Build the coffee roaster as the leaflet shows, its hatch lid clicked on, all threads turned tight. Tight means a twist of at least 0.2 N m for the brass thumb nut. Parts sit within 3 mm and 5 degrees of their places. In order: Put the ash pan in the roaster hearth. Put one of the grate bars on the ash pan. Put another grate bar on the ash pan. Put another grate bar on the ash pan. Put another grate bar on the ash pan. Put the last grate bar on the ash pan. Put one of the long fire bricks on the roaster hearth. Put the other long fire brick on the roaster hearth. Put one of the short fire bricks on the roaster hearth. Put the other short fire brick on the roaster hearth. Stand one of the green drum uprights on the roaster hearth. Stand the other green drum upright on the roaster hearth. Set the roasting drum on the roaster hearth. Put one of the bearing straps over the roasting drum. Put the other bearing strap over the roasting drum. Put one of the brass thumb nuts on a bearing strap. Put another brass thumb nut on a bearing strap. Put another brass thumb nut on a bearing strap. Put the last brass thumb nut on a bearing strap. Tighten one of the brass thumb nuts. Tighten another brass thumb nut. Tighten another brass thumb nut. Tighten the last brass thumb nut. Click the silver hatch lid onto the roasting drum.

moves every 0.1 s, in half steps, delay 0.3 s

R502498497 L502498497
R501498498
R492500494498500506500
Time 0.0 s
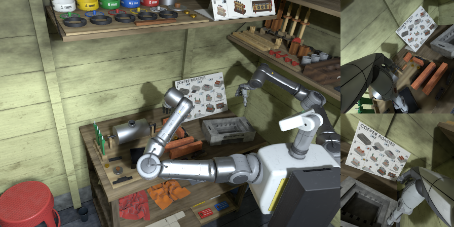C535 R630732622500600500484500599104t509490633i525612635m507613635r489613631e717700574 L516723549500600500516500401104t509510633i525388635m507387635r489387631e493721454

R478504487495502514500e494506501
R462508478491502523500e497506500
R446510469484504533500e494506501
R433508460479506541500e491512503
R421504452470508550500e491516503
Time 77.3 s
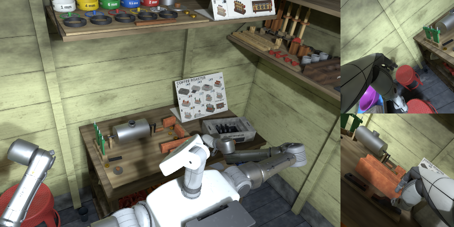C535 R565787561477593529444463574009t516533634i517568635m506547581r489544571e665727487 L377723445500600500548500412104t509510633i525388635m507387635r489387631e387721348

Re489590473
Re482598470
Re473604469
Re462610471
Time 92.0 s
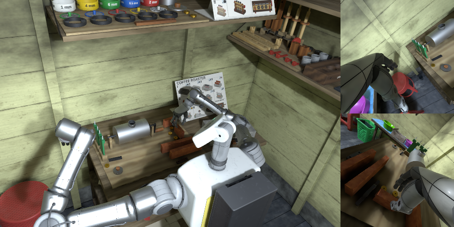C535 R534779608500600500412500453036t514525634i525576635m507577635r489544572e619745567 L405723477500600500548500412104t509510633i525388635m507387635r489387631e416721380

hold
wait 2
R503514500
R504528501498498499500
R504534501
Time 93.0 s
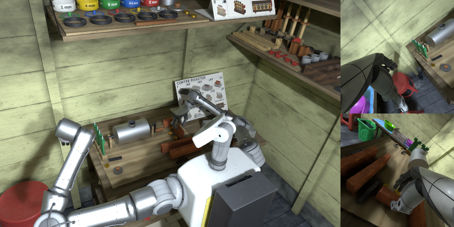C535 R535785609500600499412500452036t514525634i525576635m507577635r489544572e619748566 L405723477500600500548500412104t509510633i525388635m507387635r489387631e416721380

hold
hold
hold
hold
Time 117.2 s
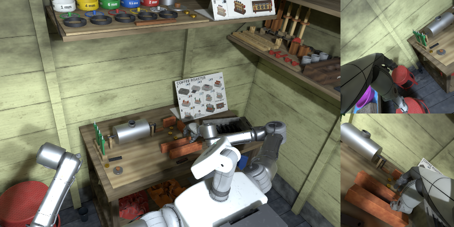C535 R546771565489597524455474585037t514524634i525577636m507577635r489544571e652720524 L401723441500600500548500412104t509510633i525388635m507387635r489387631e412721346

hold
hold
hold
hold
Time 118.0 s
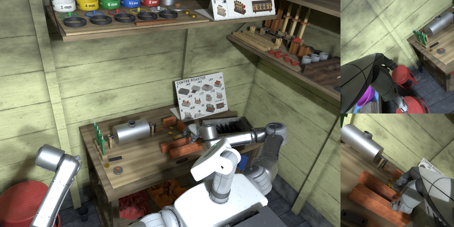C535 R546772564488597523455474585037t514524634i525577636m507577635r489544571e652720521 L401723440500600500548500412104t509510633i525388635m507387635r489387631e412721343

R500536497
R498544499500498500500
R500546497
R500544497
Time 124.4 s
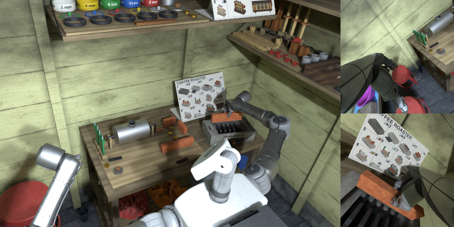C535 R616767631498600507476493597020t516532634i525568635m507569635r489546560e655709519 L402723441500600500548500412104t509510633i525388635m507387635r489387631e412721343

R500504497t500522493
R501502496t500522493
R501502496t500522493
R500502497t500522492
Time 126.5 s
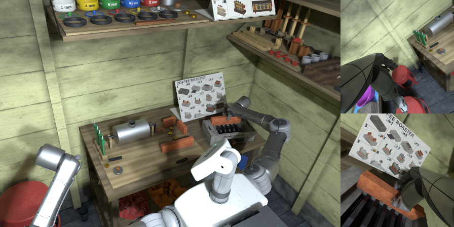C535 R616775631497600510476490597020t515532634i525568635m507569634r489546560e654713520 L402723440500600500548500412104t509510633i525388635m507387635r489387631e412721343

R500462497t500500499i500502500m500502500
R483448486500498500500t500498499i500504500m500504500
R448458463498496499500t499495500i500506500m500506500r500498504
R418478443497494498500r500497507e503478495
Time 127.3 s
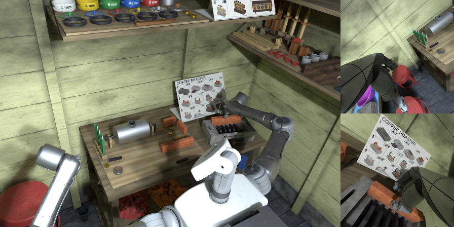C535 R603766623498600508473491596035t514525634i525576635m507576635r489544565e656707518 L402723440500600500548500412104t509510633i525388635m507387635r489387631e412721343

R405504434497494500500
R405502434496494499500e469504520
R402502434496492499500e461506524
R404504435496492499500e458510525
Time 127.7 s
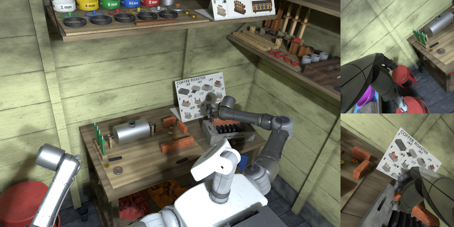C535 R581767609499600507468493595036t514524634i525577635m507576636r489544571e654708519 L401723440500600500548500412104t509510633i525388635m507387635r489387631e412721343

R404506435496494499500e453512526
R405506436496494499500e447510527
R405508436496492499500
R410516437496492499500
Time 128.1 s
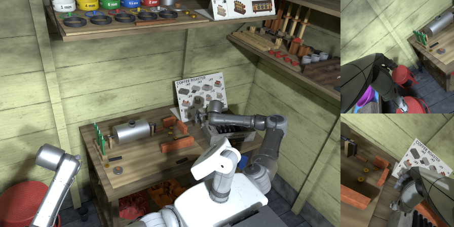C535 R560768594499600504464496593036t514524635i525577635m507576636r489544571e646709524 L401723440500600500548500412104t509510633i525388635m507387635r489387631e412721343

R418526443498494499500
R436536455498496499500
R461542473
R483536486499498502500
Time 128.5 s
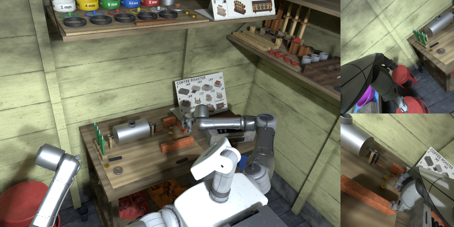C535 R539771581500600501459499591036t514524635i525577635m507576636r489544571e634714529 L401723440500600500548500412104t509510633i525388635m507387635r489387631e412721343

R497518493
hold
hold
hold
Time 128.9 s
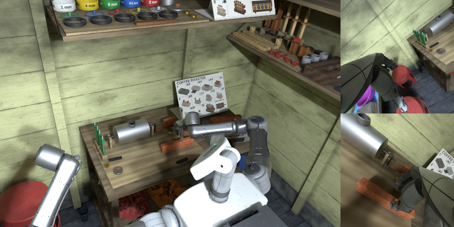C535 R531779576501600500457500590036t514524635i525577635m507576636r489544571e630719531 L401724440500600500548500412104t509510633i525388635m507387635r489387631e412721343

hold
hold
R503500502
R505500503
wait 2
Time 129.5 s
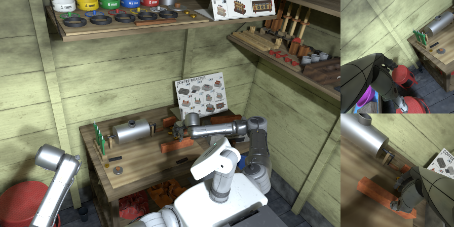C535 R531779576500600500457500590036t514524635i525577635m507576636r489544571e630719531 L401723440500600500548500412104t509510633i525388635m507387635r489387631e412721343

R504500498
R501512496e497502500
R499524494
R501530496
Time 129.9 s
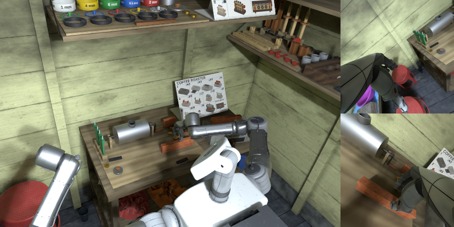C535 R532779576500600500457500590036t514524635i525577635m507576636r489544571e630719531 L401723440500600500548500412104t509510633i525388635m507387635r489387631e412721343

R502530497
R503524500
R503516500
hold
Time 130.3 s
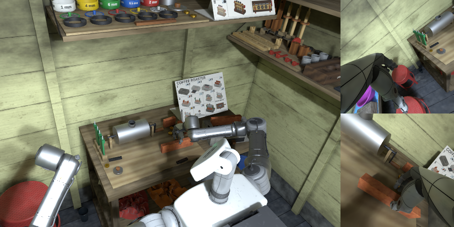C535 R531785575500600500457500590036t514524635i525577635m507576636r489544571e629722531 L401723440500600500548500412104t509510633i525388635m507387635r489387631e412721343

hold
R503498500
hold
Rt501503500i500499500m500498500
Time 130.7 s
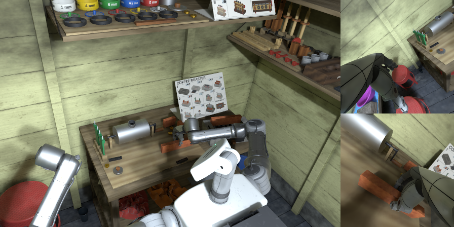C535 R532788575500600500457500590036t514524635i525577635m507576636r489544571e629723531 L401723440500600500548500412104t509510633i525388635m507387635r489387631e412721343

Rt501506500i500495500m500494500
Rt501506500
Rt501505500i500495500m500494500
Rt501505500i500495500m500494500
Rt500500499i500495500m500494500
Ri500495500m500499499
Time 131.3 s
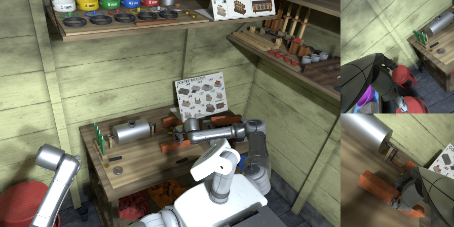C535 R532788575500600500457500590025t515530635i525572635m507570636r489544571e629723531 L401723440500600500548500412104t509510633i525388635m507387635r489387631e412721343

Rt501506498i500499499m500497498
Rt502516496i499496498m499494497r500500498
Rt503524493i499492497m499489496r500500497
R501494498t503525492i499490497m499488495r500500497
R503474500t502524493r500500497
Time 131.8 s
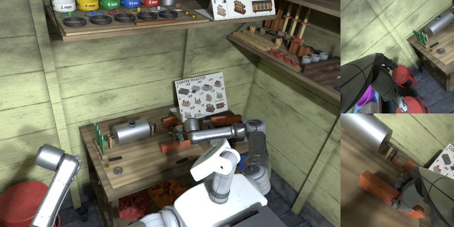C535 R532788575500600500457500590022t515530634i526568635m507568635r489544571e629723531 L401723440500600500548500412104t509510633i525388635m507387635r489387631e412721343

R506446502t502523493r500500497
R519418504t502523493r500500497
R539404507500502500500t502523492r500501497e530440492
R562410516500504500500t502523492i498489497r500501497e543438484
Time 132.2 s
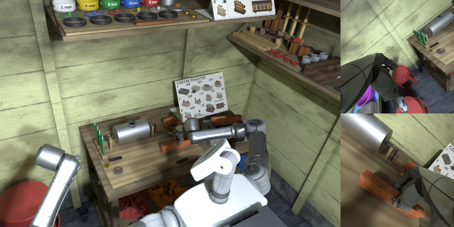C535 R532785576500600500457500590020t516533634i526569635m507568635r489544567e630721531 L401724441500600500548500412104t509510633i525388635m507387635r489387631e412721343

R579426523500504500500t502523492r500501497
R591448527498506499500t502523493r500501497
R598458531500506500500t502523492
R603474530500506500500t502523492r500501498
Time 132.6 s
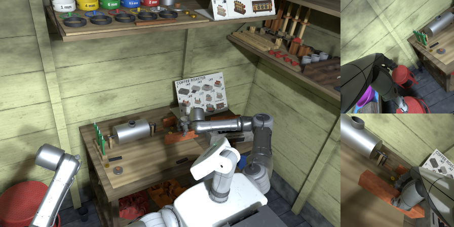C535 R542768578500600500459500591020t516533634i526569635m507568636r489545563e640709527 L401724440500600500548500412104t509510633i525388635m507387635r489387631e412722343

R604482529500508500500t502523492r500501499e556476466
R604488529500508500500t502523492e551476465
R604492529500506500500t502523492
R605496532501506498500t502523492
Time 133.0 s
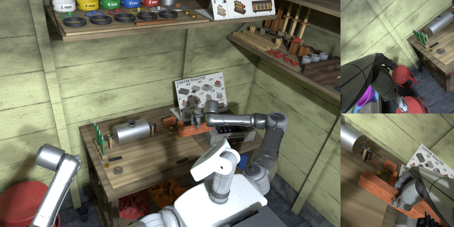C535 R563761585500600500463500593020t516533634i526568635m507568636r489546561e654703519 L401723440500600500548500412104t509510633i525388635m507387635r489387631e412721343

R605496532501508498500t502523492
R603496530500508500500t502523492
R603496528500508500500t502523492
R604496529501506498500t502523492
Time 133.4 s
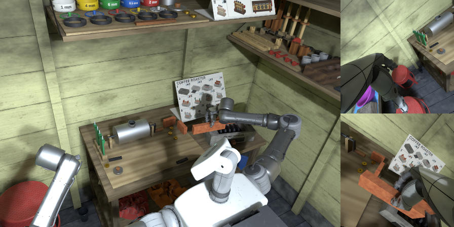C535 R583760591500600500467500594020t516533634i526568635m507568636r489546560e662701513 L402723440500600500548500412104t509510633i525388635m507387635r489387631e412721343

R601498529501506498500t501523492
R591502527502506501500t501523492
R577508522500506500500t501523492
R552518512501504498500t501523492e502498497
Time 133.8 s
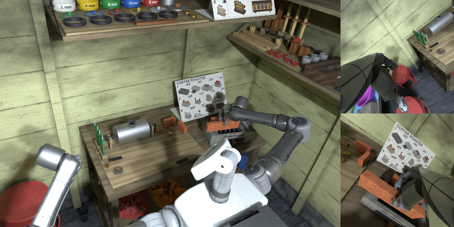C535 R608761599501600500473500596020t516533634i526568635m507568636r489546560e671698504 L402723440500600500548500412104t509510633i525388635m507387635r489387631e412721343

R527524504t501523492
R509514501t501523492
R501500498t501523492
Rt501523492
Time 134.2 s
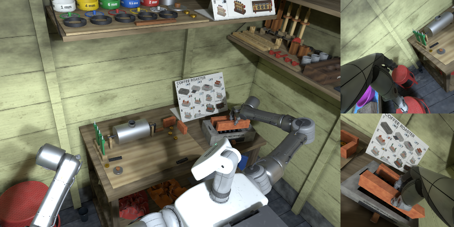C535 R623765604500600500476500597020t516533634i526568635m507568636r489546560e672698503 L402723441500600500548500412104t509510633i525388635m507387635r489387631e412721343

Rt501523492i498489496
Rt501523492
Rt501523492
R498492496t501523492
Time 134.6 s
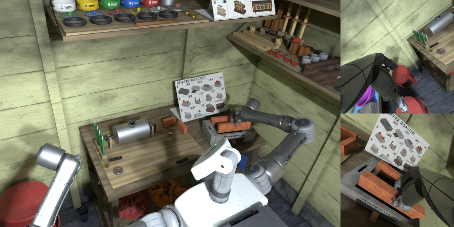C535 R623767604501600500476500597020t516533634i526568635m507568636r489546560e672698503 L402723440500600500548500412104t509510633i525388635m507387635r489387631e412721343

R496492495t501523492
Rt501523492
Rt501523492
Rt501522492
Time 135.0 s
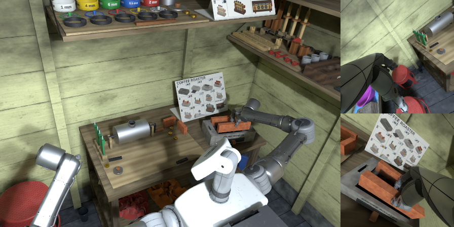C535 R623767604501600500476500597020t516533634i525568635m507568636r489546560e672698503 L402723441500600500548500412104t509510633i525388635m507387635r489387631e412721343

Rt501522492
R501494496500500503500t500523492
R500498493499498504500t500523492m500488495
R500502493499496504500t500522492
R501504496t500522492
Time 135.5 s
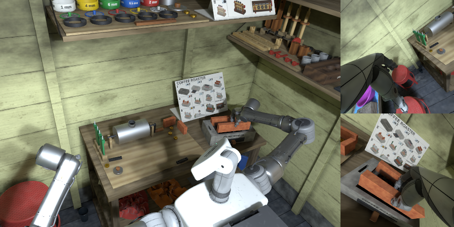C535 R623767604500600500476500597020t516533634i525568635m507568636r489546560e673698502 L402723441500600500548500412104t509510633i525388635m507387635r489387631e412721343

R501504496502500501500t500522492
R500504497t500523493
R500504497t500523493
R500504497t500523493
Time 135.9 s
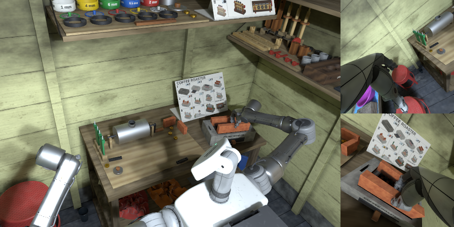C535 R623769603498600500474499597020t516532634i525568635m508568636r489546560e673698502 L402723440500600500548500412104t509510633i525388635m507387635r489387631e412721343

R500504497t500523492
R500504497t500523492
R501502496t500523492
R501502496t500523492
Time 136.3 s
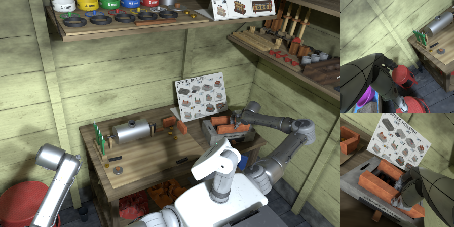C535 R623771603498600500474499597020t516532634i525568635m508568636r489546560e673699502 L402723440500600500548500412104t509510633i525388635m507387635r489387631e412721343

R501502496t500523492
R499504494t500523492
R499504494t500523492
R501504496t500523492
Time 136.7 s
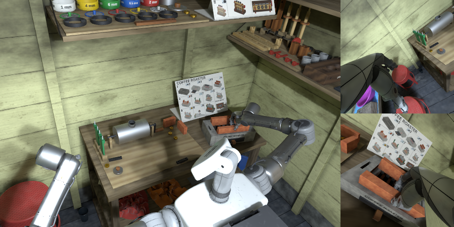C535 R623774603498600500475499597020t516532634i525568635m508568636r489546560e673700503 L402723440500600500548500412104t509510633i525388635m507387635r489387631e412721343

R501502496t500522492
R501502496t500522492
Rt500522492
Rt500522493
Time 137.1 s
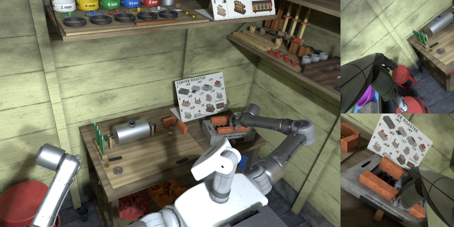C535 R623775603498600501475499597020t516533634i525569635m508568636r489546560e673701503 L402723440500600500548500412104t509510633i525388635m507387635r489387631e412721343

R502502497t500522493
R502504497t500512497i500494498m499493498
Rt500501500i500499500m500499500
R502502497t500499500i500501500m500501500
R502500497
R501486496t500499500i500501500m500500499
R498460496500498500500m500501500
R484446489500484500500t499496500i499504500m500504500
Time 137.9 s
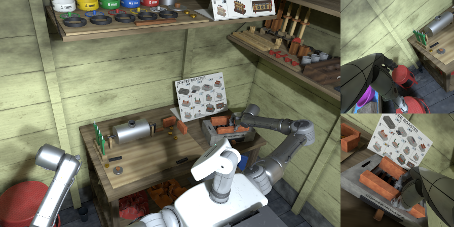C535 R623775602498600501474499597023t515531634i525571635m508570636r489546560e673701503 L401723440500600500548500412104t509510633i525388635m507387635r489387631e412721343

R455456474500458497500t499494500i500507500m500507500r500498505
R435474464500440497500i500505500m499506500r500497507
R429488462500434500500m499503500r500498508
R428494464499434502500r500499506
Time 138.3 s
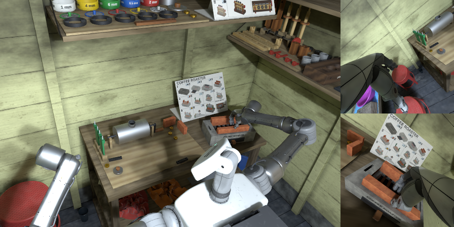C535 R619767600498600500460499592030t515528634i525574635m508574636r489546561e673698501 L402723440500600500548500412104t509510633i525388635m507387635r489387631e412721343

R429496462500434500500r500500504
R429496462500434500500
R427498461498434499500e464514538
R427498461498432499500r500500501
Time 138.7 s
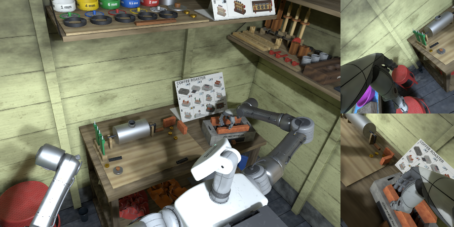C535 R603765592499600500422499562036t514525634i525577635m507577636r489543570e670698505 L402723440500600500548500412104t509510633i525388635m507387635r489387631e412721343

R429500462500432500500
R429504462499434502500
R430506461498434499500
R431512462498434499500
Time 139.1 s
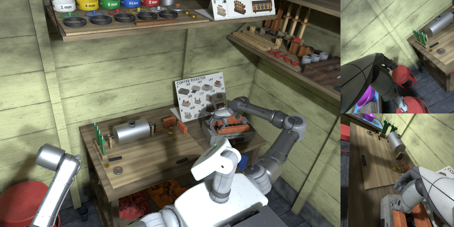C535 R589765585500600500403500523036t514525634i525577635m507577636r489543571e665701510 L401723440500600500548500412104t509510633i525388635m507387635r489387631e412721343

R434522466500438500500e433528544
R445532471500450500500
R463538479498468499500
R482534487500482500500
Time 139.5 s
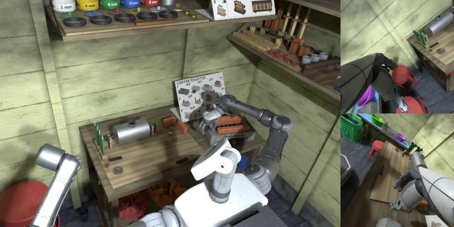C535 R572768577500600501405500468036t514525634i525577635m507577636r489543571e651708522 L401723440500600500548500412104t509510633i525388635m507387635r489387631e412721343

hold
hold
R502498497
hold
